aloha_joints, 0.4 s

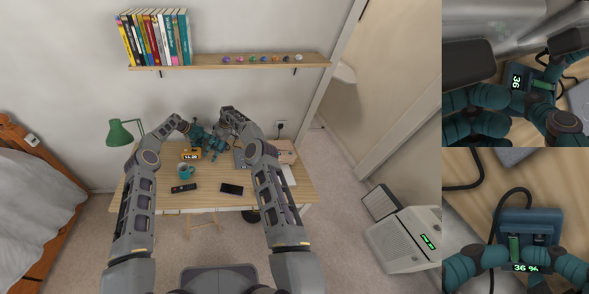R joints -2 81 15 31 -32 58 -134, 1021 -41 36, 24 13 -96, -84 53 -14, 16, tips 0 -24 208, 37 164 206, 0 20 210, -37 161 210. L joints 12 80 25 33 -7 55 69, 1020 37 52, 24 -59 -77, -28 -80 53, 0, tips 0 0 232, 37 -18 173, 0 -18 174, -37 -18 173. Torso joints 33. Camera 59 -3 987, 69 -3 -72, -5 -100 0
[0.203, 1.404, 0.442, 0.583, -0.125, 0.962, 1.203, 0.00, 0.000, 0.000, 0.232, 0.037, -0.018, 0.173, 0.000, -0.018, 0.174, -0.037, -0.018, 0.173, -0.032, 1.416, 0.256, 0.533, -0.566, 1.017, -2.333, 0.08, 0.000, -0.024, 0.208, 0.037, 0.164, 0.206, 0.000, 0.020, 0.210, -0.037, 0.161, 0.210, 0.033]

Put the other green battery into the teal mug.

[0.200, 1.408, 0.438, 0.580, -0.129, 0.963, 1.206, 0.00, 0.000, -0.002, 0.230, 0.037, -0.018, 0.174, 0.000, -0.018, 0.174, -0.037, -0.018, 0.174, -0.031, 1.420, 0.256, 0.530, -0.566, 1.016, -2.333, 0.02, 0.000, -0.019, 0.208, 0.037, 0.164, 0.206, 0.000, 0.013, 0.211, -0.037, 0.164, 0.207, 0.033]
